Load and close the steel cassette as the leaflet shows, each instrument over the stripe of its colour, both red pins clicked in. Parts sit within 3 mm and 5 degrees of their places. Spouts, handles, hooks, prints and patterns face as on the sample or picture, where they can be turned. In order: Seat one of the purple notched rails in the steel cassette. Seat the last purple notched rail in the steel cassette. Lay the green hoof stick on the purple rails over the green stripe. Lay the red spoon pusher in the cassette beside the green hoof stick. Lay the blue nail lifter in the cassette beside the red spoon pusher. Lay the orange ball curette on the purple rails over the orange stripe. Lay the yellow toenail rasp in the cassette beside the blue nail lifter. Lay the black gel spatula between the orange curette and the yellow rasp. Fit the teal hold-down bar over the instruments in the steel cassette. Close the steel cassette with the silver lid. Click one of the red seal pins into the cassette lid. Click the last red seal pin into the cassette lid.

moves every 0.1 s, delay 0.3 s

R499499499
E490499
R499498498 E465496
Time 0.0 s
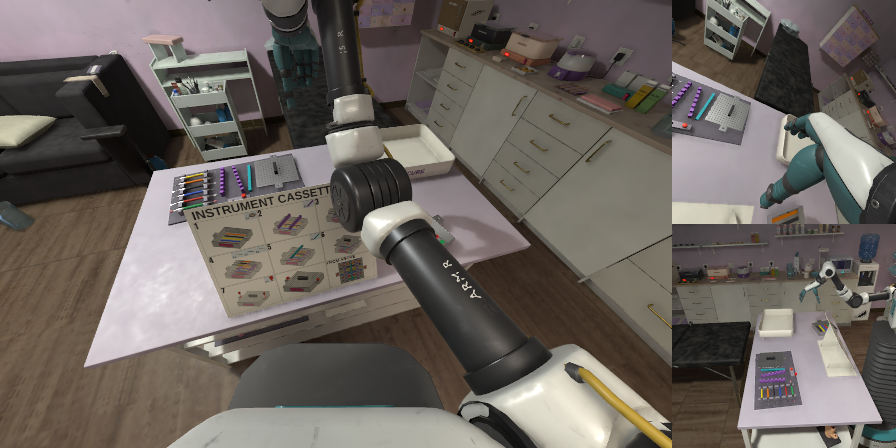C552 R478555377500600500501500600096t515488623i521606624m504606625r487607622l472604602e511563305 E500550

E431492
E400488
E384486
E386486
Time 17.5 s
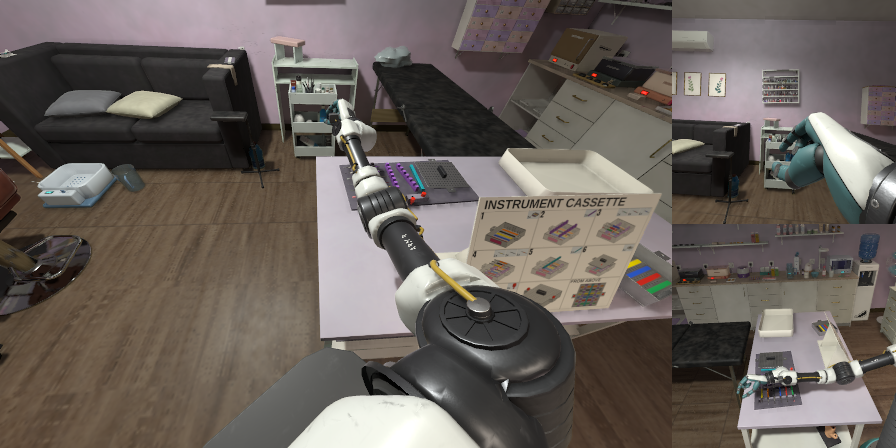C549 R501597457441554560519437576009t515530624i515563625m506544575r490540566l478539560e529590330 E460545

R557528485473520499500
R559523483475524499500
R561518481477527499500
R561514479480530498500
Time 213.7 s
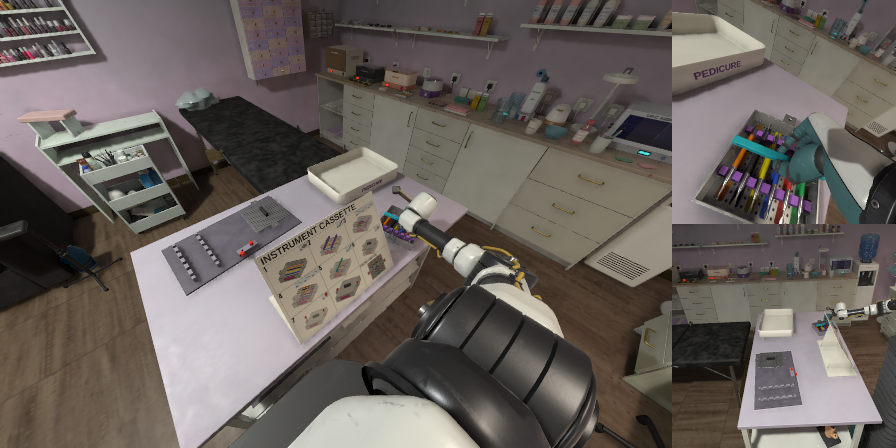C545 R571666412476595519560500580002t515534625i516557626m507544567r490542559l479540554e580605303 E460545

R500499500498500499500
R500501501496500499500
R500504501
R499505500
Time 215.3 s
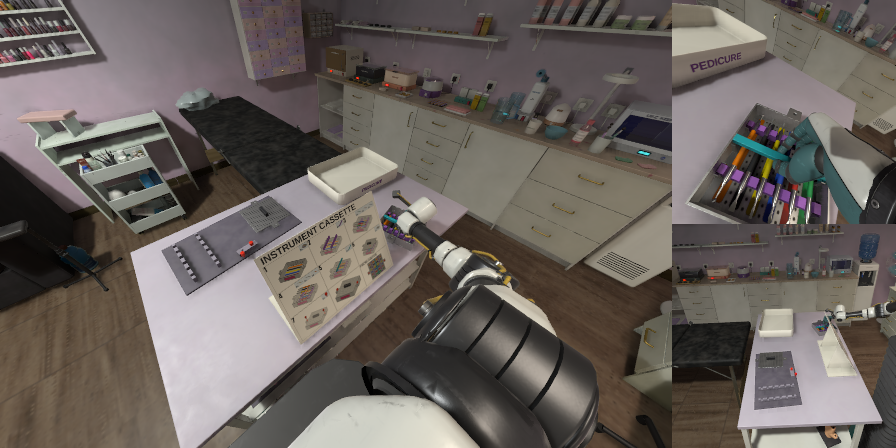C545 R571673413473595518560502580002t515534625i516557626m507544567r490542559l479540554e574609305 E460545

Rm500500501
Rt500506498
hold
hold
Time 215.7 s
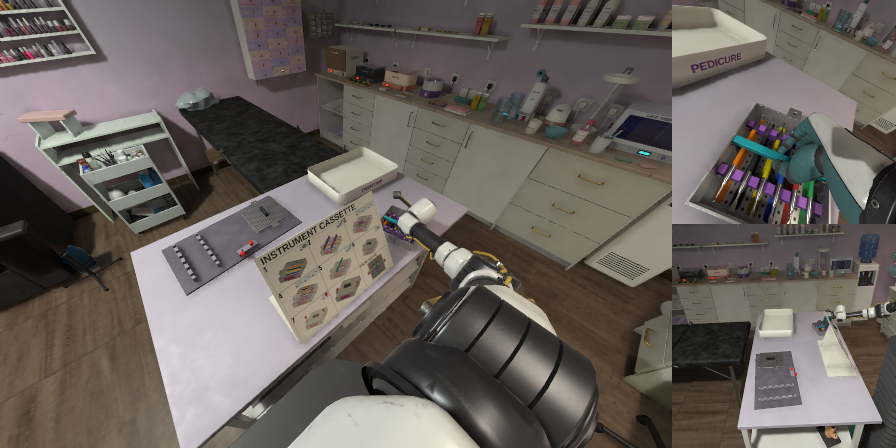C545 R571673413472594519560502580002t515534625i516557626m507544567r490542560l479540554e575609304 E460545

hold
Rt500504499i500496499
Rt500501500i500499500
Rt500499500i500501500
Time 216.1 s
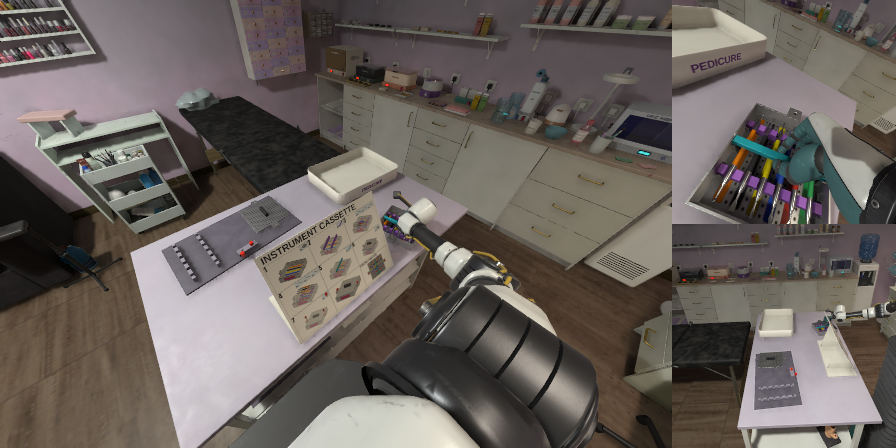C545 R571673413472594519560502580002t515534624i516557626m507544568r490542560l479540554e575609304 E460545

Rt500497500i500503500
Rt500495500i500505500
hold
Rt500499500i499504500m500500502r500499502l500500501
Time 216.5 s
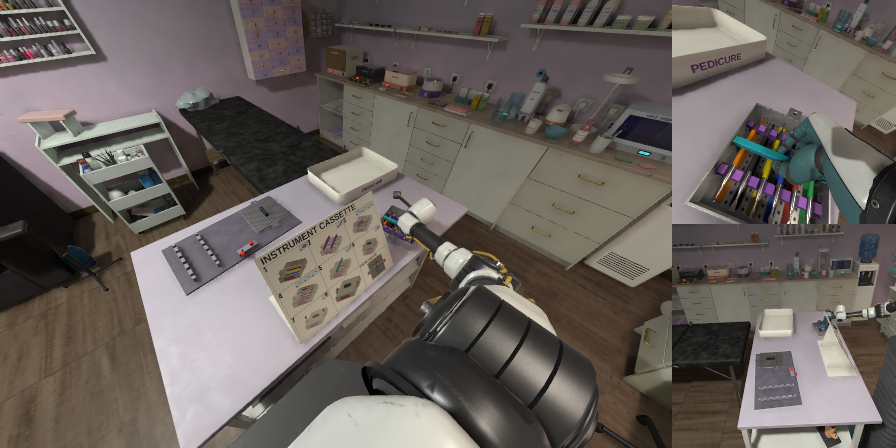C545 R571673413472594519560502580004t515533625i516558626m507544568r490542560l479540554e575609304 E460545

Rr500500502l500500502
Rm500500502r500500502
Ri500500499m500500502r500500502l500500502
R499497498m500500502r500500502
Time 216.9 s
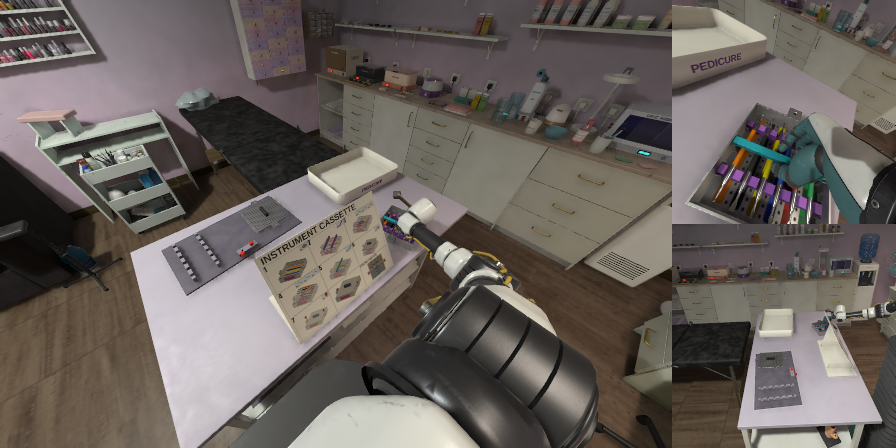C545 R571673413472594519560502580010t515529625i515563626m507544569r490541561l478540555e575609304 E460545

R499492498m500500502r500500502l500500502
R499485499m500500502r500500502
R499479502
R499474506t500495500i500505500m499500502r500499501l501499501
R498464512r500499501
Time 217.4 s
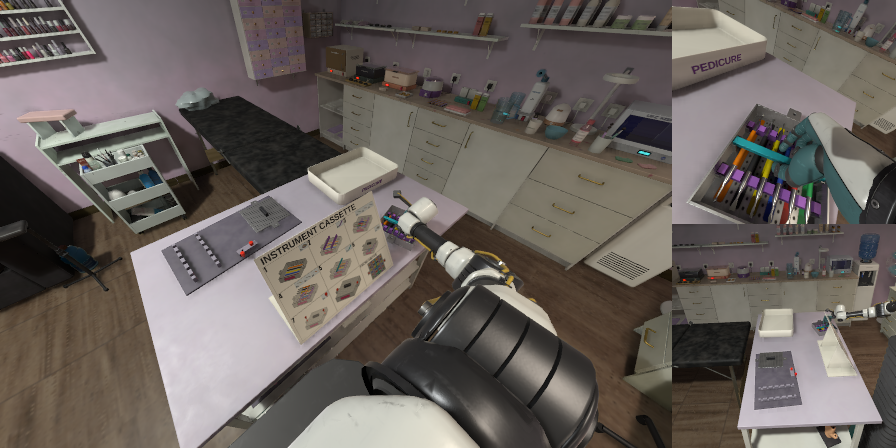C545 R571672413472594519560502580009t515530625i515563625m507544572r490541564l478540558e575609304 E460545

R498452516499500499500m500499501
R499443517498500498500l500500501
R500437516498500497500
R501434512497499496500
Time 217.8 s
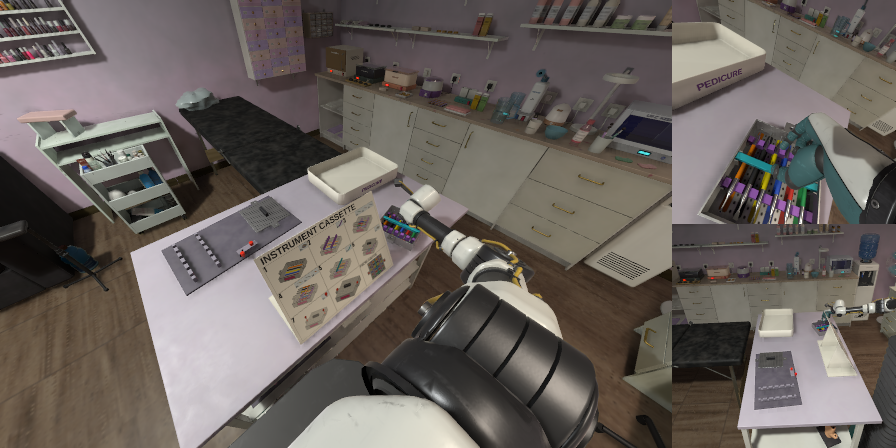C545 R570660417472594519560502580015t515526625i516567625m506544574r490540566l479539559e579603306 E460545

R503432508497499496500
R505432504496500495500
R506432501496500494500
R507432497496499493500
